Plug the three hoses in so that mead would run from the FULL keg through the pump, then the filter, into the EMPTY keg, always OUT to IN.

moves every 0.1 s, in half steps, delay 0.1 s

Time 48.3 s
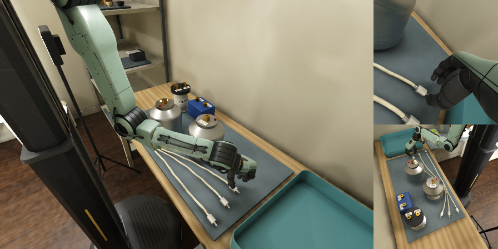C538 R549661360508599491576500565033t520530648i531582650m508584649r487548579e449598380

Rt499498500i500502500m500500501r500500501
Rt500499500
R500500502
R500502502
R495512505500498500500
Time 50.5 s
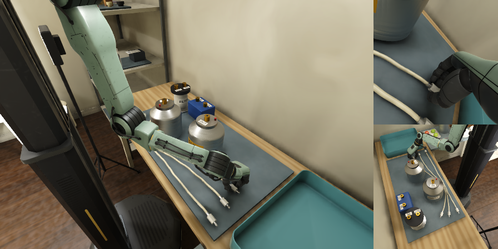C538 R547671363509599491575500567023t520534648i531579650m508574650r487548580e446599382

Rt500503500i500493499m500496500
Rt499499500i500494499m500501500
Ri500496500m500501500
Rt500503499i499500500m500498499
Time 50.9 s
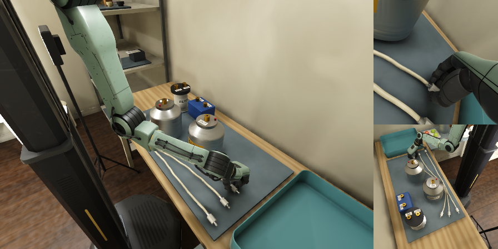C538 R546671363508599491575500567020t519534649i531573650m508574650r487548580e446599382

Rt501511498i499498499m500494498r500500497
Rt501515496i499495498m500492497r500500496
R500496500t501515496i499493498
R502472500498496502500m499492497r500500496
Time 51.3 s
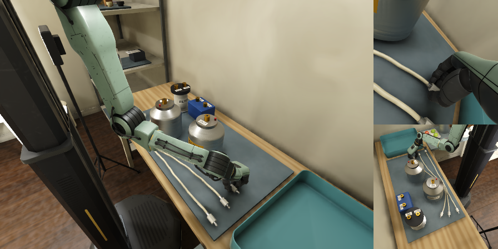C538 R546671363508599491575500567017t520537648i531573650m508572649r487548577e446599382

R504442501494494501500
R501420504485488501500r500500497
R496414507477482502500r500501497
R495420507473480503500
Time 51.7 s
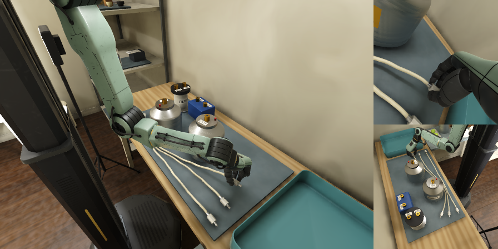C538 R547658364509598483570506572016t520537648i531573650m508572649r487549573e446599383

R495430507471480502500r500501497
R495436505469482502500
R493440505469482502500r500501497
R493444507469482502500
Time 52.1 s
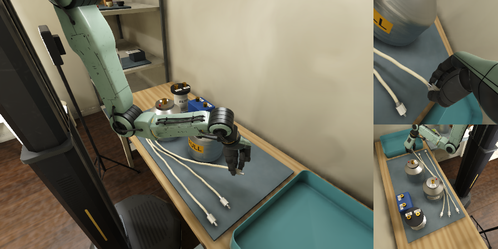C538 R545640364512591461557526578016t520537648i531573650m508572649r487550569e445599385

R494446509469482502500
R496448509469484502500t500514497r499501499
R496450509467484502500
R496452511467484502500
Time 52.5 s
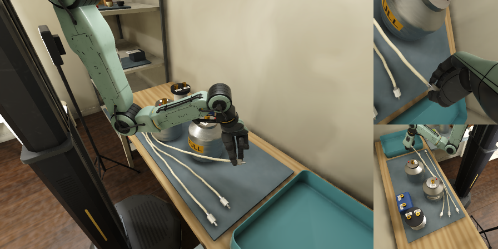C538 R544628365518579442547545576016t520537649i531573650m508572649r486551568e445599387

R493454515467484502500
R493456517467486500500
R492458519467486500500
R490460520465486501500
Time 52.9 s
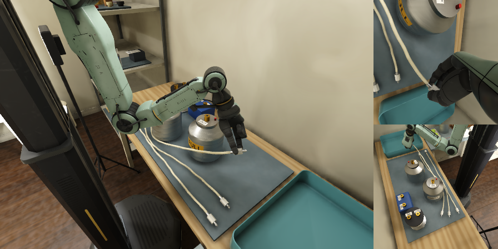C538 R543618368525563426539563567016t520537649i531573650m508572649r486551568e444599389

R487462522465488501500t499513496
R487464524465490499500
R485464526465490499500
R482464529465490499500
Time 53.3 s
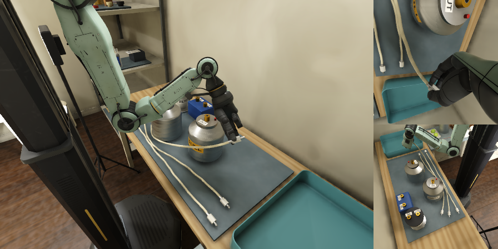C538 R540609373532542415533579551016t520537649i531573650m508571649r486551567e442599392

R480464531466492497500
R478464530464492497500
R475466532464492495500
R473466531464494495500t498514496m500494498
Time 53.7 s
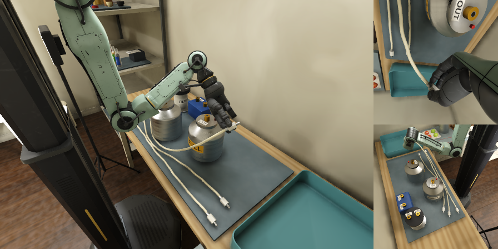C538 R536600379538520410533589533016t520537649i531573650m508571649r486551567e439600393

R471468531464494495500
R471470533464494495500
R471472535465496493500
R471474535465496491500
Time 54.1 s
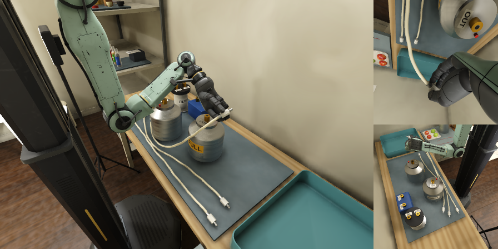C538 R529591387543491410536593507016t519537649i531573650m508572650r486551567e434600392

R469478535467496491500
R472484529471496494500
R477488524476498495500
R489494514487500495500
